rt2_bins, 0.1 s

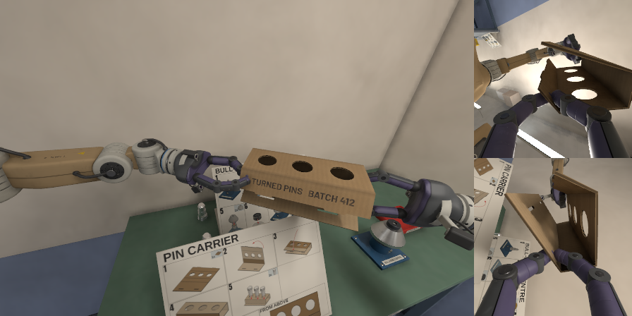R 437 -100 405, 7 100 -1, 12 0 99, 0, tips 0 -7 146, 0 7 146. L 366 106 433, -3 -100 0, 99 -3 13, 0, tips 0 5 146, 0 -9 146. Base. Head 19 29. Camera 103 30 629, 82 29 -49, 33 -94 0

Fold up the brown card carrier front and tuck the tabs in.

0 128 128 128 127 135 128 255 128 128 128 128 128 128 128 128 127 128 121 128 255 128 128 128 128 128 128 128 128 128 128 128
